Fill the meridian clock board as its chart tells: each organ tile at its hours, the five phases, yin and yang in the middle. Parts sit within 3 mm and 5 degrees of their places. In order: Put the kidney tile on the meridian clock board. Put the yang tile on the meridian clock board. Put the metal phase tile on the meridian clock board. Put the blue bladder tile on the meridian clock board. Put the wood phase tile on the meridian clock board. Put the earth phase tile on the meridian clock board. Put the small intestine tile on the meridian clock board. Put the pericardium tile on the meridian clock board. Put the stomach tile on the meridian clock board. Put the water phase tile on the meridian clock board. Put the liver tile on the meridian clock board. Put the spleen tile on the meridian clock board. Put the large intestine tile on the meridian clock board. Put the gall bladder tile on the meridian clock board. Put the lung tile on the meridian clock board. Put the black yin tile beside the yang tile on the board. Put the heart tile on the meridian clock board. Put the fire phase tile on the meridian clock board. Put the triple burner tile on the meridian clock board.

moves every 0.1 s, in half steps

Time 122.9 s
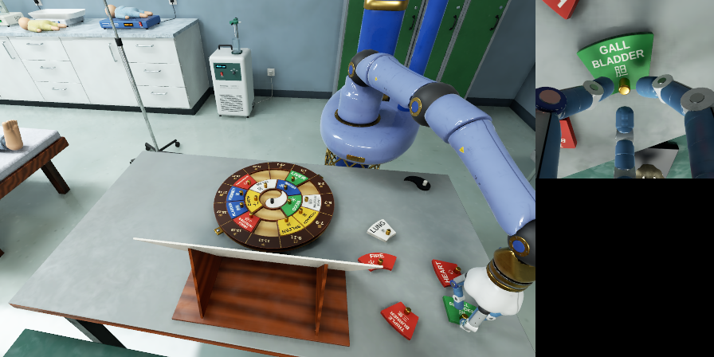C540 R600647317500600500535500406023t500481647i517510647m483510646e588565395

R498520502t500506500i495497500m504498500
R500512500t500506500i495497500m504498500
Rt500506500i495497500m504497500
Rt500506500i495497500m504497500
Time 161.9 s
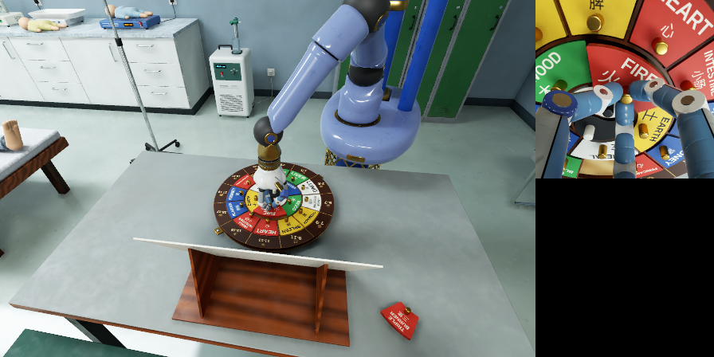C540 R494644399499600497400499509007t500489646i511506646m491505646e546521417

R500510500
R500512500
R500512500
hold
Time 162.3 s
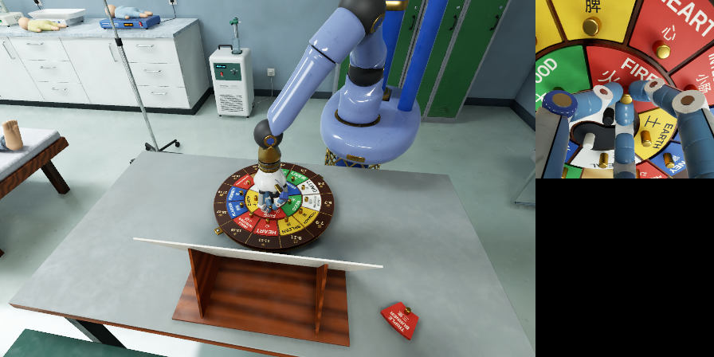C540 R495647399499600496400500510007t500489646i511506646m491505646e545522417

hold
hold
R500500502t500504498i494497497m505497497
R500502500t500499500i499500500m501500500
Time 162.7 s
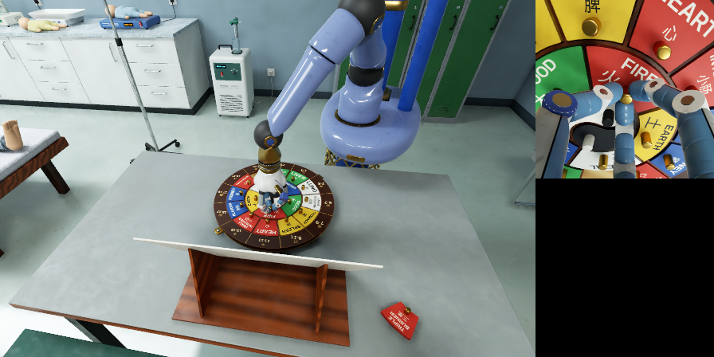C540 R495647399499600496400500510007t500489646i511506646m491505646e545522417

Ri501501500m499500500
R500500500t500498500i501501500m499501500
R500498500t500498500i502501500m498501500
R500492500t500497500i502501500m498501500
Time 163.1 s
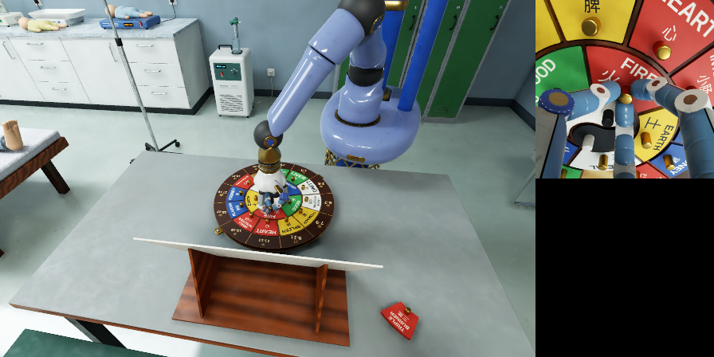C540 R495647399499600496400500510012t500486646i514508646m488506647e545522417

R500482500t500492500i507504500m492505500
R502474500t500492500m492505500
R516472497t500494500
R535476489
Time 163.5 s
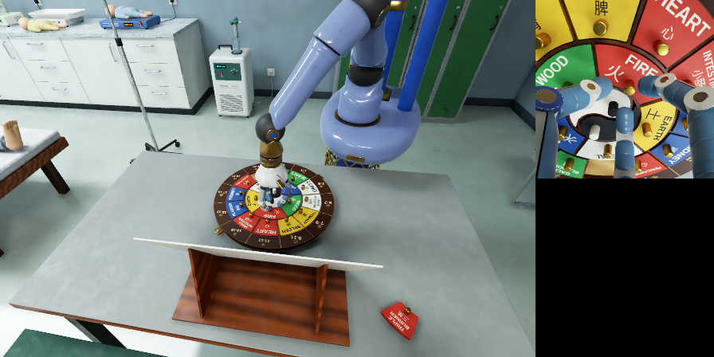C540 R497642398499600496400500510028t500478646i520511646m481511646e547519418

R562484482500502500500
R585490474
R602496467502502500500t500499500
R611498461502504500500
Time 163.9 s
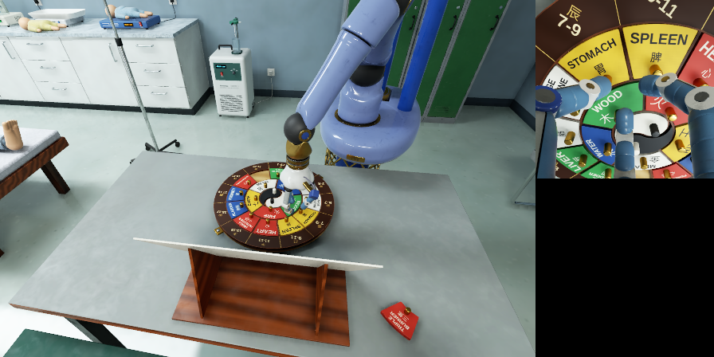C540 R516640392499600496401499512030t500477646i520511646m480511647e559514419

R610500455502504500500e581496489
R605500452e579504489
R599500443502502498500
R590500438502504500500
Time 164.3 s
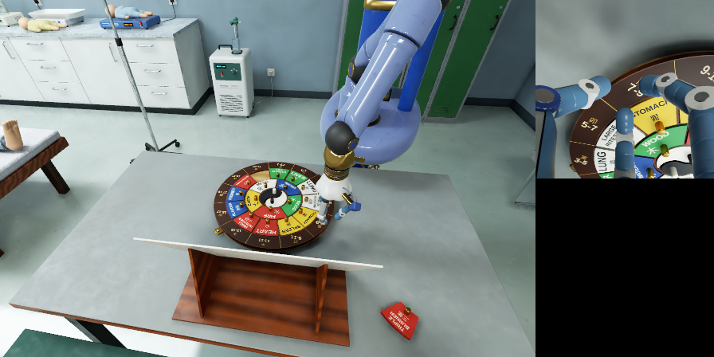C540 R538640381499600498401499514030t500477646i520511646m480511647e576515417

R583500432
R577500424500502498500
R570500416500502498500
R562502409502504500500
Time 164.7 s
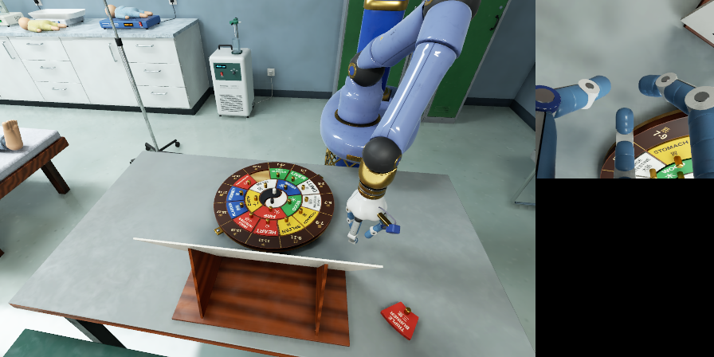C540 R555640364499600499401499516030t500477646i520511646m480511647e589520413

R555502402
R548500395500502498500
R541504391500502498500
R538510387498504498500
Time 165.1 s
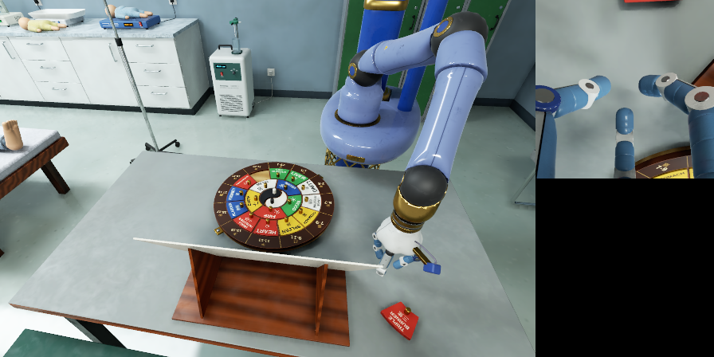C540 R565640341499600501402499518030t500477646i520511646m480511647e594534406

R530516391498504498500
R524518402
R515516428
R509512451498500498500
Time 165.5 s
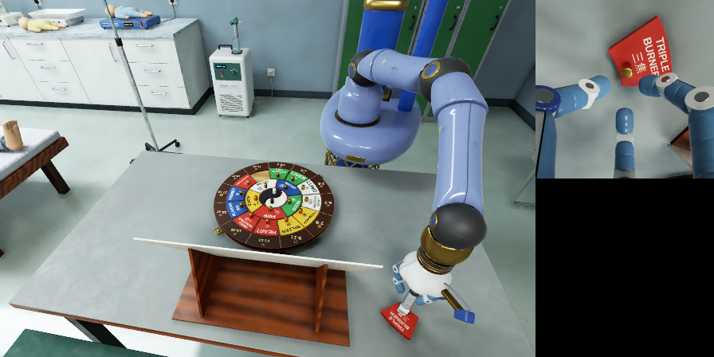C540 R571644323499600501402499520030t500477646i520511646m480511647e590552397

R503506475
R499502492
hold
hold
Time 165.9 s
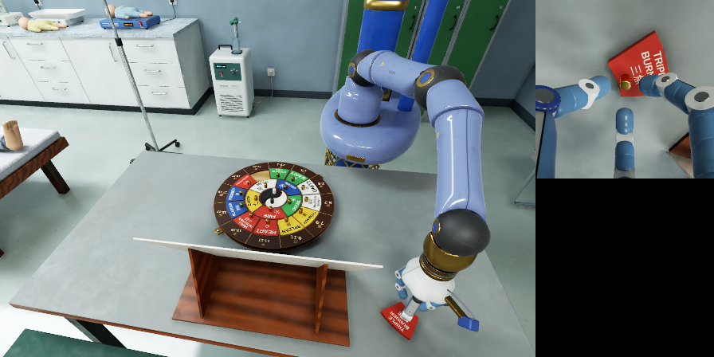C540 R571644321500600500402500520030t500477646i520511646m480511647e588556396

R500510498t500502500i498499500m502499500
R500522498t500504500i496498500m504498500
R500524498m504498500
R500520498t500504500i496498500m504498500
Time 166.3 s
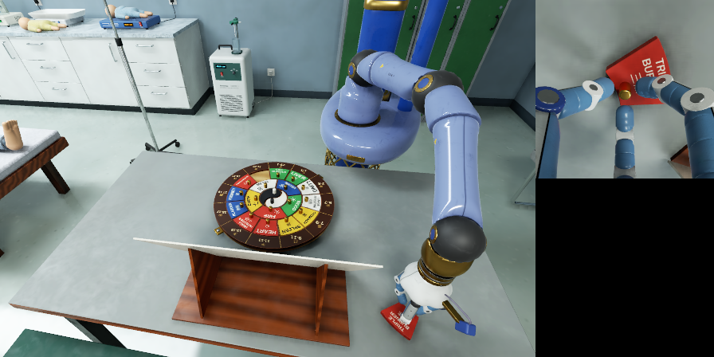C540 R571648321500600500402500520024t500480646i517510646m483510647e587558396

R500512500t500504500i496498500m504497500
Rt500504500i496498500m504497500
Rt500504500i496498500m504497500
Rt500504501i496497500m505498500
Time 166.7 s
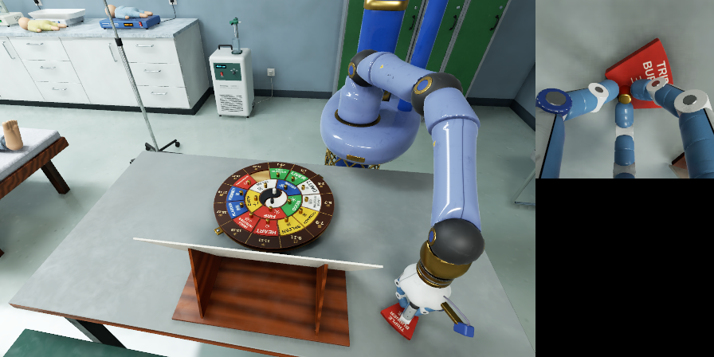C540 R571649321500600500402500520012t500486646i512507647m488506647e587559395

Rt500504501i496497500m505498500
Rt500505500i495497500m505497500
R500496500t500502498i497499498m503498498
R500484500t500505496i493496495m507496495
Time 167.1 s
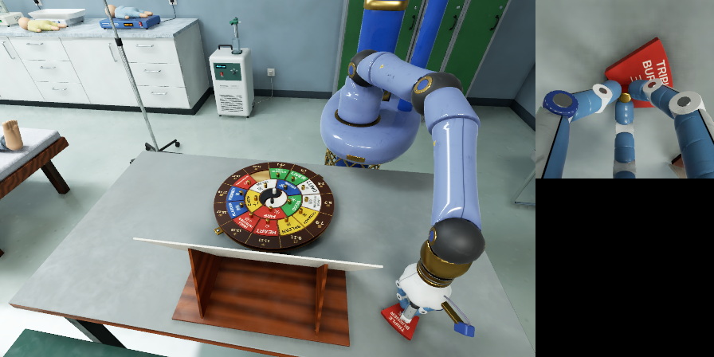C540 R571649321500600500402500520009t500488647i511506648m490506648e587559395

R498470502500502500500t500508495i489494493m511494492
R495456517500506500500t500509496i489494493m512494493
R493450536500512500500m511494494e528436521
R487456563500522500500i489494494e541420533
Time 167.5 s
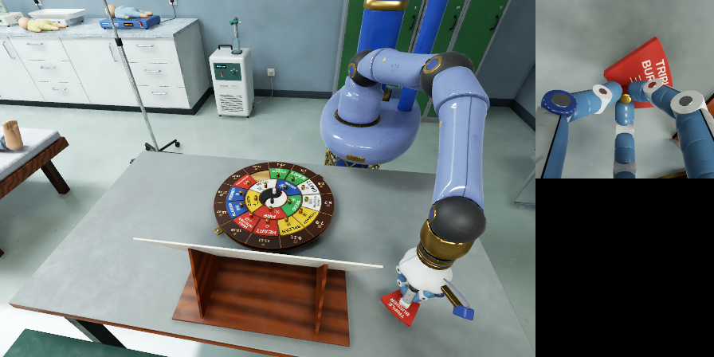C540 R570640326500600499404501526007t500489646i510506646m491505646e590550398

R482470591500532502500
R476484610502540502500
R472492621502544500500
R466498622502544500500
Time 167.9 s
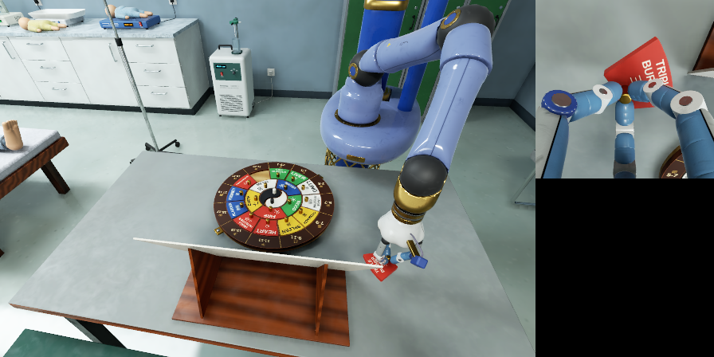C540 R564637349501600498415502553007t500489646i510506646m491505646e597531408

R464498623502544502500
R459498620504544501500
R454498614504544501500
R447500610502544500500
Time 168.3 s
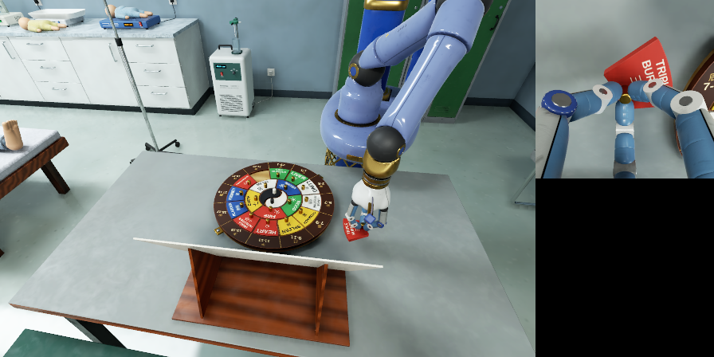C540 R556637372500600499434501575007t500489646i510506646m491505646e596519417

R445500606502544500500e479470520
R438500603502546502500
R435498598502546502500
R426498595502544500500
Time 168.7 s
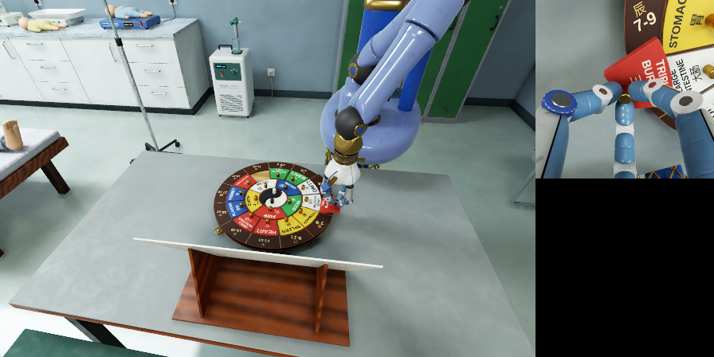C540 R542637396500600498466502594007t500489646i510506646m491505646e589512421

R419500590502544500500
R414500585502544500500
R412500582502544500500
R405500579502544500500e436514486
